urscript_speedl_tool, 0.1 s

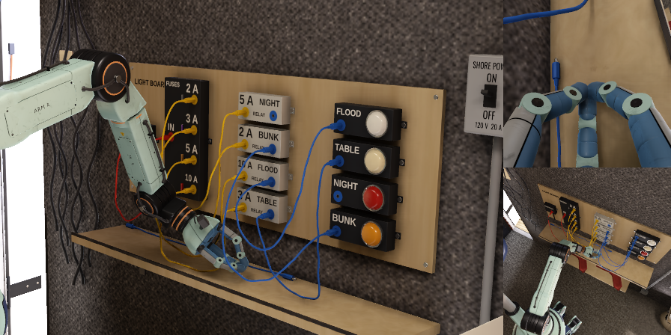R -12 545 1801, 80 54 -26, -56 83 1, 0, tips 0 -6 147, 6 4 148, -7 4 147. Base. Camera 583, 0 18 98, 100 -2 0

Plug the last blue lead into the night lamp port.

speedl(in_tool([-0.112, -0.050, 0.109, 0.15, -0.06, 0.31]), a=5)
rq_move(255)
set_thumb([0.000, 0.010, -0.005])
set_index([-0.015, -0.005, -0.010])
set_middle([0.010, -0.005, -0.010])
set_base([0.000, 0.000, 0.00])
